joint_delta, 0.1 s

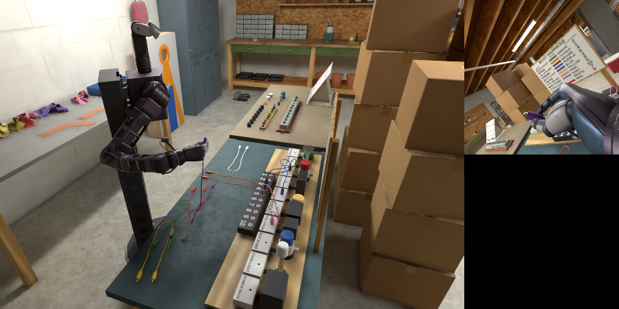R joints -49 12 70 121 134 -55 4, 211 -384 304, 67 73 -8, 74 -66 16, 2, tips 13 29 104, 13 49 105, 6 38 53, -9 36 47, -18 35 43. Torso joints 744. Base. Camera -35 -1387 838, 30 81 -50, 94 -35 -2

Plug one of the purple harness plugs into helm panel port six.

R521495565501593477552498t502515494i503485495m500500500r500500500l501499501
